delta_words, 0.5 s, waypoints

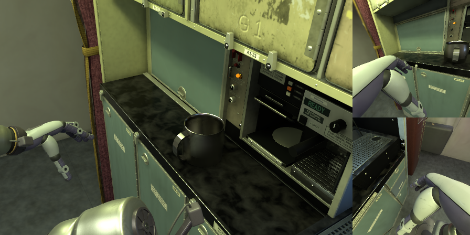R 54 533 270, 18 84 51, 53 35 -77, 106, tips 16 -12 136, 28 115 137, 5 116 138, -18 116 134. L -248 533 654, 54 83 11, -20 26 -95, 106, tips 17 12 136, 28 -115 137, 6 -116 138, -18 -116 134. Camera 586, 1 53 85, 100 -2 0

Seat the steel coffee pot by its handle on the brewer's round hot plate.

L right 7 up 1 near 1 tipnear 5 cw 1 tipright 2 close 19t500488501i499515500m500512500r501514500
